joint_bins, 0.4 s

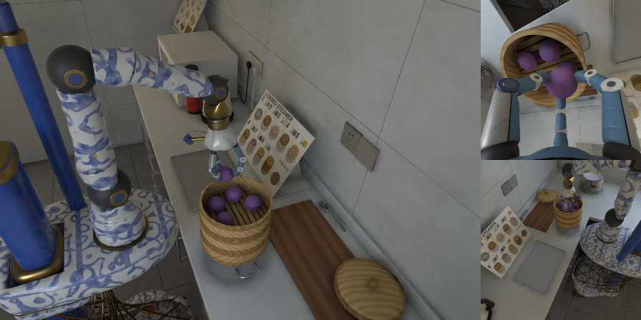R joints -20 -7 -17 122 -13 63 -29, 377 -28 325, 5 -16 -99, 79 61 -6, 47, tips 0 -31 146, 28 16 146, -26 15 146. Torso joints 580. Base. Camera 121 -741 968, 31 72 -62, 93 -37 3

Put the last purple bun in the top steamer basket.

149 145 99 116 128 111 57 58 128 128 128 128 128 128 128 128 128 128 128 128 128
